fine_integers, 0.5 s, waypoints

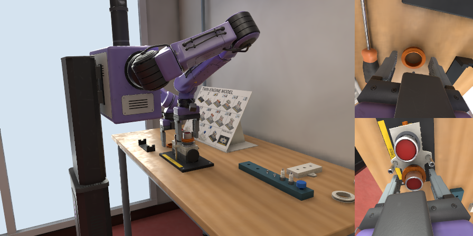R 282 -51 114, 0 0 -100, 100 -2 0, 66. L 320 195 20, 0 0 -100, -100 2 0, 72. Base. Camera -248 -1070 416, 42 89 -19, 90 -44 -4
28182,-5068,11369,22385,22038,16,6625,31986,19463,2016,21999,-22423,-10,7208,0,0,0

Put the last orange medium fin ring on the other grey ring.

28176,-5091,13027,22388,22040,23,6625,31993,19470,1504,22011,-22430,25,7208,-14,2,0
